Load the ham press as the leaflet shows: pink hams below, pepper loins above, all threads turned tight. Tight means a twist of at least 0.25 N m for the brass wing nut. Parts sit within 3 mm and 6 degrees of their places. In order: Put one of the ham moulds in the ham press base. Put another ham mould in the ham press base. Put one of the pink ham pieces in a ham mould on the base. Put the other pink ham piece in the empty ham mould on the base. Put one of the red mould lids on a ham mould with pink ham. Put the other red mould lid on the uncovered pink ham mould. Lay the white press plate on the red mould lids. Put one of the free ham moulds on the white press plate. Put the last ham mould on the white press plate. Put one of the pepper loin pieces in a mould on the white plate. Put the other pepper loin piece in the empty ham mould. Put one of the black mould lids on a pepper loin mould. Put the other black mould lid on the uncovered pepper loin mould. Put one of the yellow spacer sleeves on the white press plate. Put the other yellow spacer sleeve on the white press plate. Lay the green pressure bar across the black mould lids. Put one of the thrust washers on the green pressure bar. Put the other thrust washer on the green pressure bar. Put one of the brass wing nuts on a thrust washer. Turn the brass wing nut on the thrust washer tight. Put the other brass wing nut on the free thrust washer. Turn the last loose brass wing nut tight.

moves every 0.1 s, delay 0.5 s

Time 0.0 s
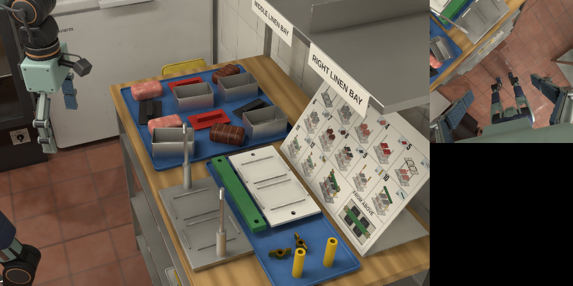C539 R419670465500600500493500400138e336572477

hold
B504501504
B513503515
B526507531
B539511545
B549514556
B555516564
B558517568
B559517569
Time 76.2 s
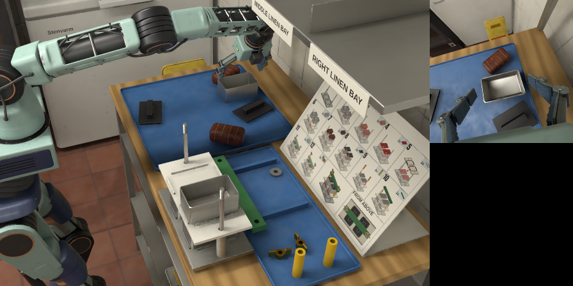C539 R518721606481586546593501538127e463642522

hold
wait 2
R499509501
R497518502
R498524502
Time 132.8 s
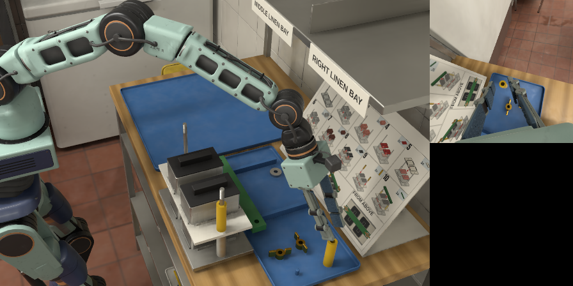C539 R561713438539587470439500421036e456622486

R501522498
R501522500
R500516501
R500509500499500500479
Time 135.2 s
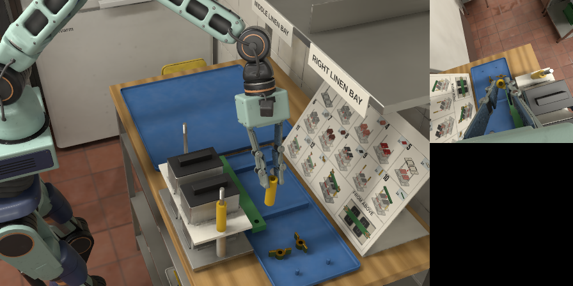C539 R524687456511591461403501475020e437594508

R453482541495523501500
R454484539496518501500
R459487534497513502500
R470491526498508501500
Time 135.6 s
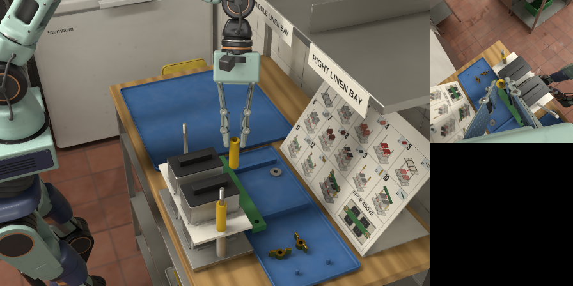C539 R501674476493590456401500515020e425587518

R482495517
R492498508500501501500
hold
hold
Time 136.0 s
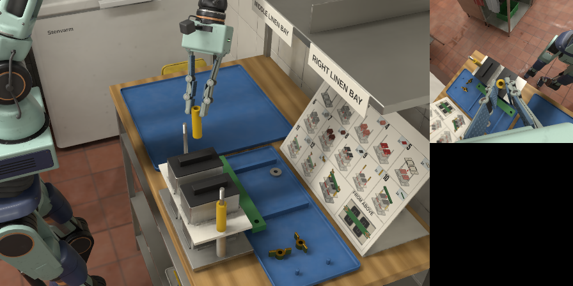C539 R484668490483587454407501536020e413581523

R500500500
hold
hold
hold
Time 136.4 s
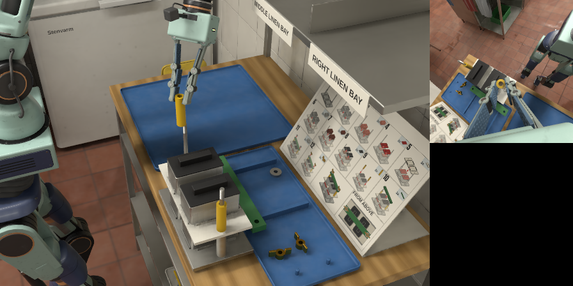C539 R480667495481587454408501539020e409580523

hold
R502500504
R504501507
R504501508500500501500
R503501507
R502503504
R501504501
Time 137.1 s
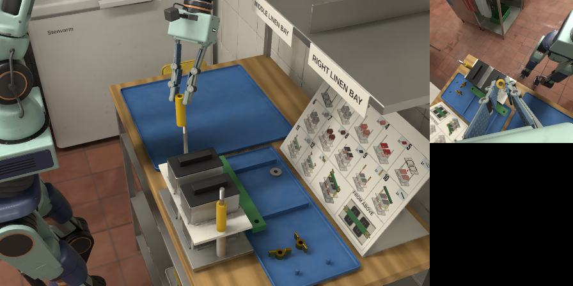C539 R480667495481587454408500539020e410580524

R500504500
R500503500
R500504500
R500505500
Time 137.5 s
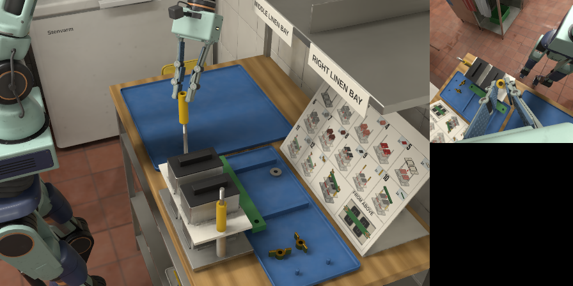C539 R481668498480587454408500539020e412581525

hold
hold
hold
R500505500
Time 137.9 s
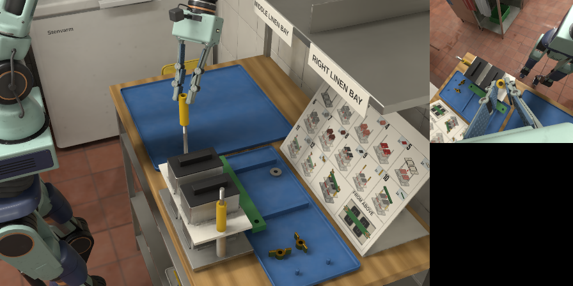C539 R481670498480587454408500539020e412581526

R500511500
R500513500
R500511500
R500509500
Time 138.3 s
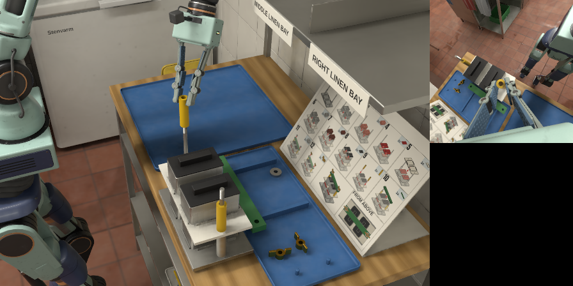C539 R481670498480587454408500539020e412581526

R500507500
hold
hold
R500500500
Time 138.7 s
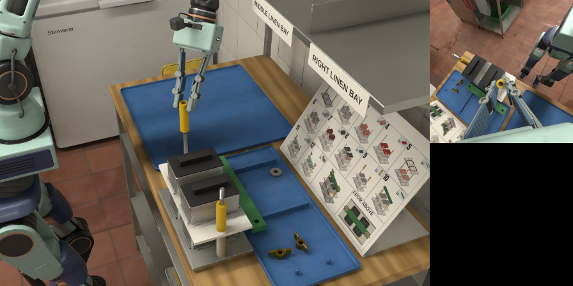C539 R481675498480586454408499539020e414582527

hold
R500501500
R500507500
R500515500
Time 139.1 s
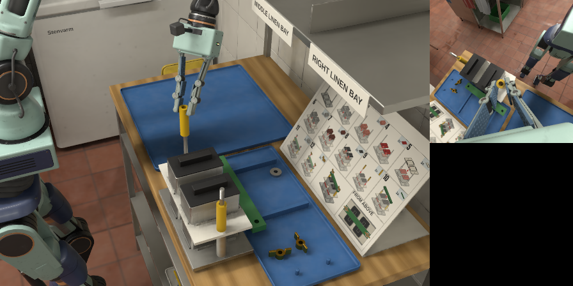C539 R481677498480587454408500539020e414583527

R500524500
R500530500
R500532500
R500531500
R500525501
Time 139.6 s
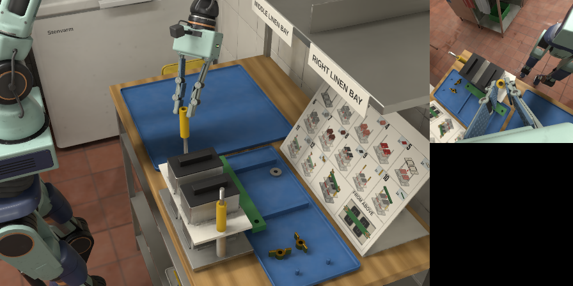C539 R481680498480587454408500539020e416583528

R500518501e508504500
R499512500
R499507500
hold
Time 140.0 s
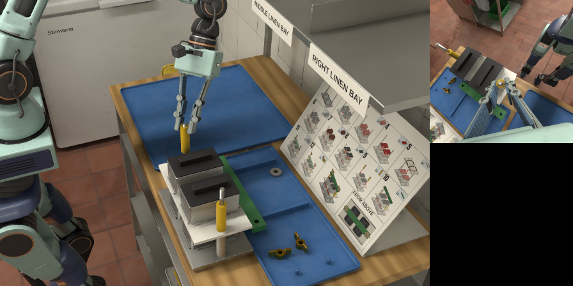C539 R481694498480586454408500539020e421587531

hold
R500500500
hold
R500500500500500500510
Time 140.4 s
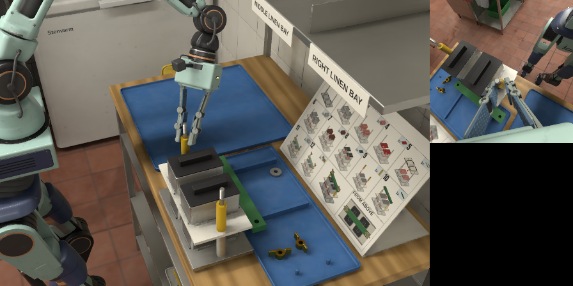C539 R481700498480587454408500539019e423589531

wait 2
R500500500
R500498500
R500490500
R500479500501500500500
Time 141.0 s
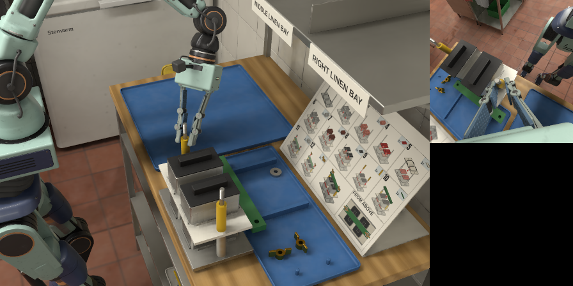C539 R481700498480586454408500539023e423589532

R501464500504499499500
R502455500507498498500
R509464501516496496500
R518481502524493493500
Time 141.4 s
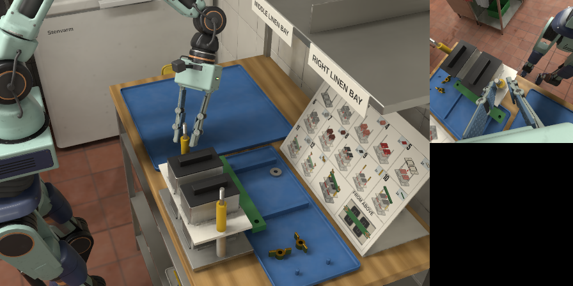C539 R481699498480586454408500539030e423588531

R523496502528491491500
R526506502527490490500
R532515501517487493500
R539525500507483497500
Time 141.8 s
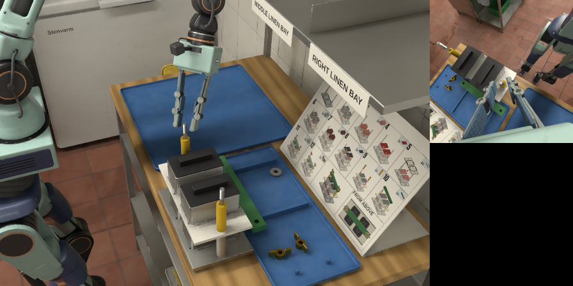C539 R482684498484591461407499537030e414581523

R543536499502480500500
R541545494500478500500
R532552489500476500500
R523556487499476501517
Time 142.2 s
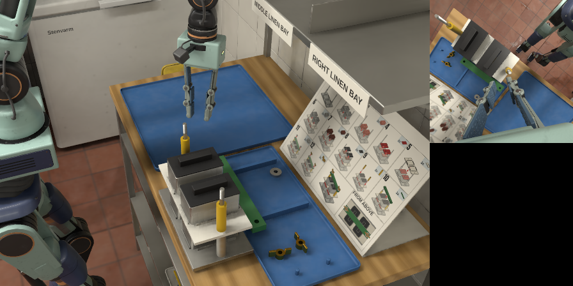C539 R492682499499600497403499523030e415580513

R516553484499480502500
R511548482499484502500
R505535485499490501500
R502521491500496500500
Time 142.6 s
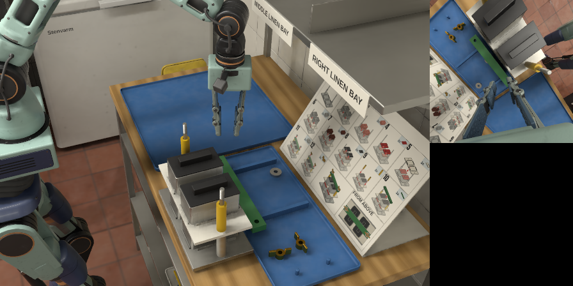C539 R510699498499600500400499491030e435593512

R500509496
hold
hold
hold
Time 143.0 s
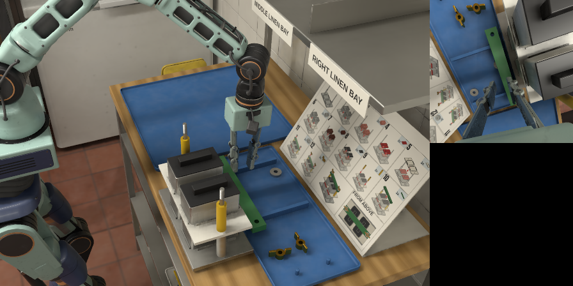C539 R517721491495600498407495464033e448605508

hold
hold
hold
R497505499497500506500
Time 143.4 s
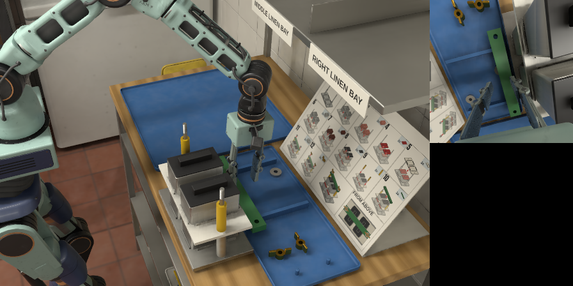C539 R517724489495600498408495462047e449607507

R494512497495501510500
R495519497496501510500
R495520497497500508500
R496515498
R498510500500500501481
R499505500
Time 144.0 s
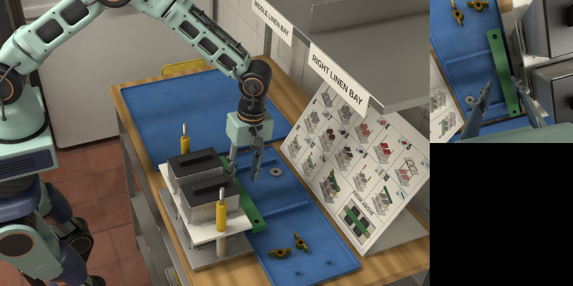C539 R516726489490599496408489462047e452611509

R500503499
hold
hold
hold
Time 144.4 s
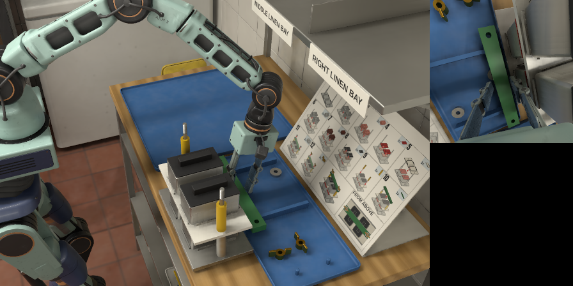C539 R514733488480598492409479463047e456618510

R503492501500500497500
R506479502502500494500
R509461501505500488500
R510447497506500484500
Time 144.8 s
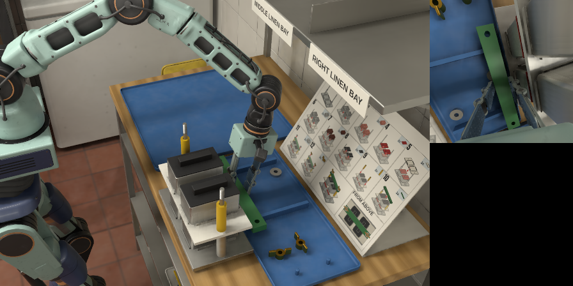C539 R514734488480598493409479463037e456618509

R502439491504500489500
R492440487
R483444481499500504500
R475447477497500509500
